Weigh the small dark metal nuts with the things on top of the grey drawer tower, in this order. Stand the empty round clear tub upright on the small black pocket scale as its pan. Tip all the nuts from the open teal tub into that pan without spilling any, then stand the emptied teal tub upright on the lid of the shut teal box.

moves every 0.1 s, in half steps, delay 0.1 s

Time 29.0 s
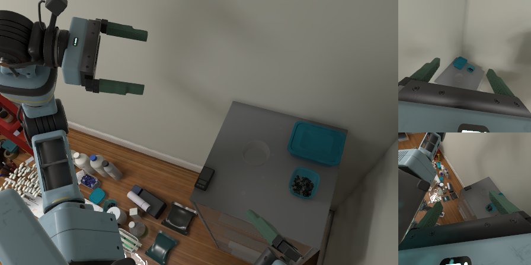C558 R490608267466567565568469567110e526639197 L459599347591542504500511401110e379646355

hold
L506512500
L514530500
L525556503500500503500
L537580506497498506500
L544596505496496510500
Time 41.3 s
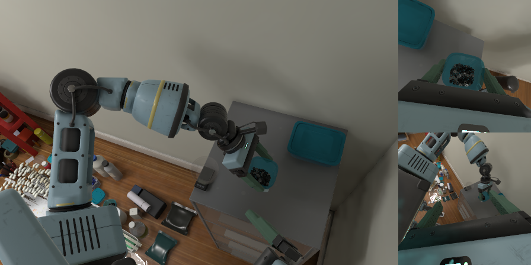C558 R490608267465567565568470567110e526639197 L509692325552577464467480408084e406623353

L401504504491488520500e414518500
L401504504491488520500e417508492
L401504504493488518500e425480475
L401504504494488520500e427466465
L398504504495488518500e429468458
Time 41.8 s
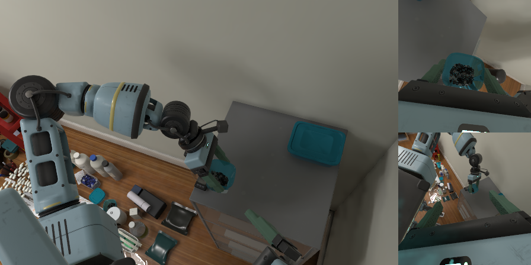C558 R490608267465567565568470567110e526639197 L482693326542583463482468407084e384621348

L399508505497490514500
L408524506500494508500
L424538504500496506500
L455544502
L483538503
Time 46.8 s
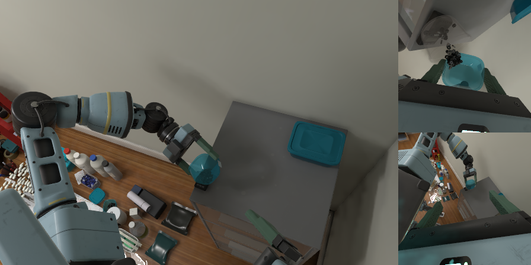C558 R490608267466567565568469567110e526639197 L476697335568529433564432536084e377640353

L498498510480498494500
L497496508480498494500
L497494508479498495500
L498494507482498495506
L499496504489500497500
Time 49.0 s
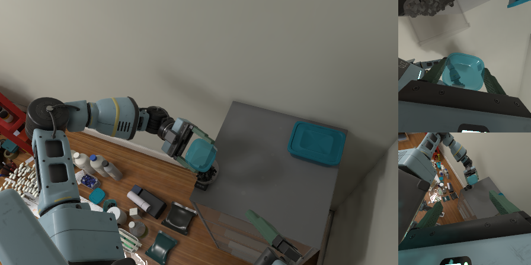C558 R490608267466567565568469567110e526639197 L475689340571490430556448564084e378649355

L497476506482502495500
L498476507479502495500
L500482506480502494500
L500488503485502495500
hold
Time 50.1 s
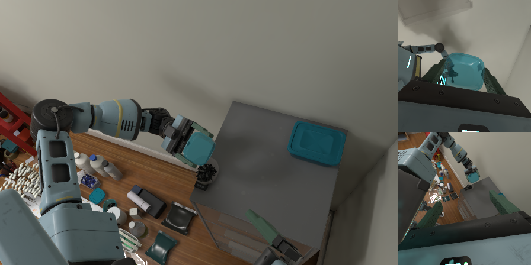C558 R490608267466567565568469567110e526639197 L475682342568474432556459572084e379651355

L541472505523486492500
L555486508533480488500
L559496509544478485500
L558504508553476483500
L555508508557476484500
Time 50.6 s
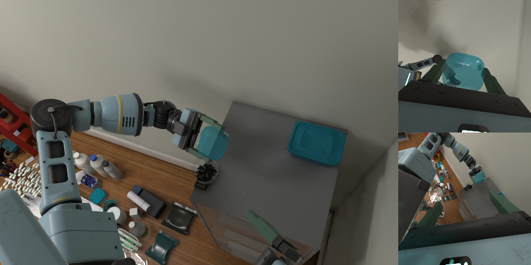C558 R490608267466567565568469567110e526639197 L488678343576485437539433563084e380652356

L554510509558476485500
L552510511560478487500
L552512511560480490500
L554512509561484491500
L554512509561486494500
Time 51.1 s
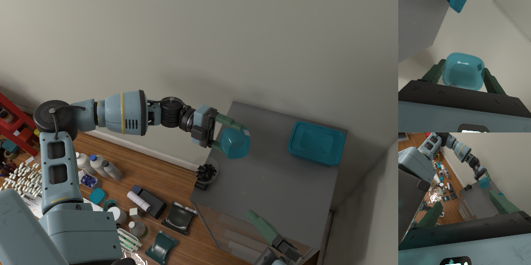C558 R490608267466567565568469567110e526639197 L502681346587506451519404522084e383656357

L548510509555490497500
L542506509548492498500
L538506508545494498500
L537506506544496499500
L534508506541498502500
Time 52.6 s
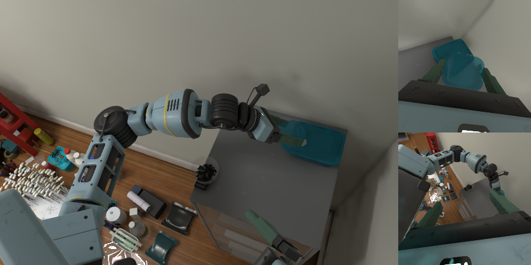C558 R490608267466567565568469567110e526639198 L539688353582557497520466408084e418671359

L578518511541516522500
L576524510528512515500
L556530507513506507500
L532528505
L513516502
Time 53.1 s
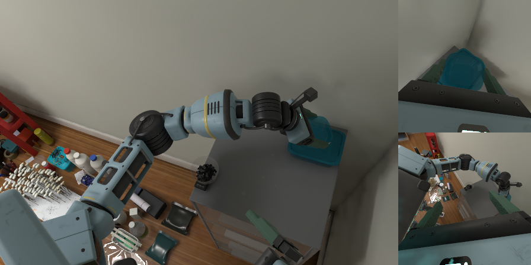C558 R490608267466567565568469567110e526639198 L557693356571570507511500401084e442671352

hold
hold
L499516499500500500500
L499528499
L500526500
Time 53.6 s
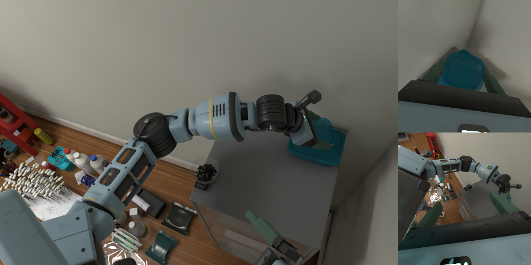C558 R490608267466567565568469567110e526639197 L559698356571570507511500401084e444673351

L499516501
hold
hold
hold
L500506500499500501526
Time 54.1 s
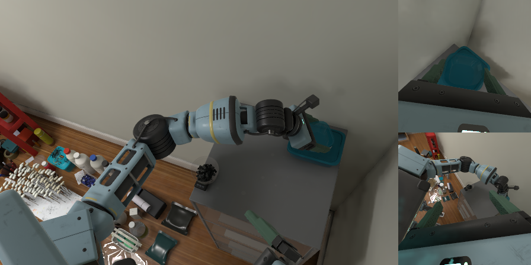C558 R490608267466567565568469567110e526639198 L559700356572569508511500401084e443674351

hold
L500502500500500500500
L500498500
L500496500
L492482500e491486506
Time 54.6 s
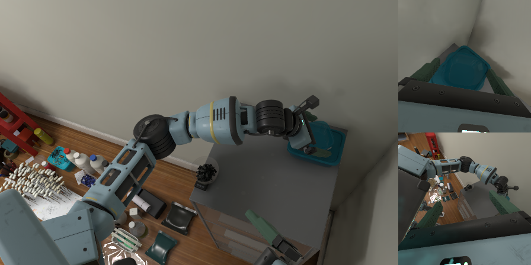C558 R490608267466567565568469567110e526639198 L559700356571570508511500401110e443674351

L480464497
L463446497
L452438494
L442434495
L436442495
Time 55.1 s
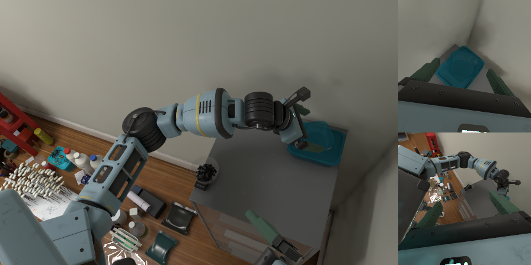C558 R490608267466567565568469567110e526639197 L548686354571569508511500401110e434668356

L445456495
L461468494
L480484497499500501500
hold
hold
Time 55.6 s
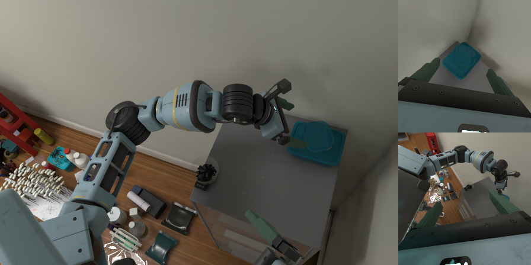C558 R490608267466567565568469567110e526639197 L539679354571570508511500401110e427665358

hold
L500500500
hold
hold
hold
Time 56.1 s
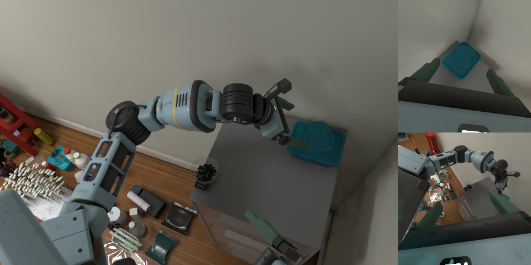C558 R490608267466567565568469567110e526639197 L539679354571570508511500401110e427665358

hold
hold
hold
hold
hold
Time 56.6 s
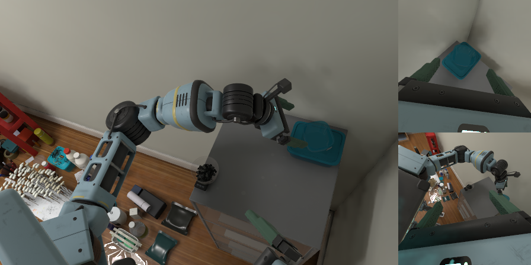C558 R490608267466567565568469567110e526639197 L539679354571570508511500401110e427665358

done
